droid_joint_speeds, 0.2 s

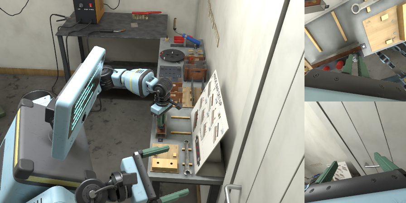R joints 61 101 34 135 78 -64 -109, 413 -341 1260, 99 8 -7, 5 -96 -28, 110. L joints 137 34 -92 83 -81 96 -9, 591 198 908, 0 0 -100, -85 -52 0, 16. Torso joints 284. Base. Camera 212 -747 1827, 26 75 -61, 95 -32 1

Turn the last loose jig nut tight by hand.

[0.00, 0.00, 0.00, 0.00, 0.00, 0.00, 0.00, 0.00, -0.03, -0.02, 0.05, -0.02, -0.05, 0.06, -1.15, 1.00, -0.001, 0.000, 0.000, 0.00]
